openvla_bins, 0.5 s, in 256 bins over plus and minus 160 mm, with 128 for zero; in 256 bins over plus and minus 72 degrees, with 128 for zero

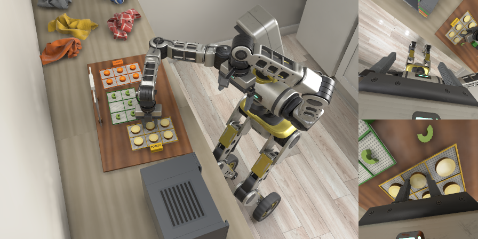R -131 26 1651, 1 63 78, 100 -1 -1, 41. L 182 -76 1219, 0 63 78, -64 -59 48, 110. Base. Camera 1330, 0 -63 -78

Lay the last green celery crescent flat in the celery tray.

129 117 118 128 127 127 129 128 128 128 128 128 128 255 128 128 128
